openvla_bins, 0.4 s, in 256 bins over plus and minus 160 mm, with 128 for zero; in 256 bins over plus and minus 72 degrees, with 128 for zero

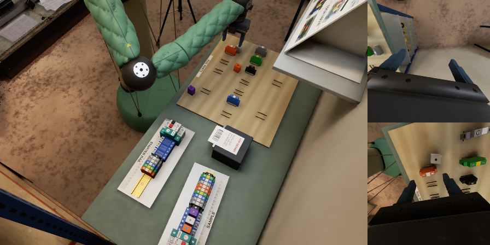R 221 -371 1210, 0 50 87, 87 42 -25, 69. L 484 -699 1216, -1 50 86, 74 -58 34, 110. Base. Camera 953, 0 -50 -86

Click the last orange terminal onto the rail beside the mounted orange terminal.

129 144 157 128 128 128 159 128 128 128 128 128 128 255 128 128 128
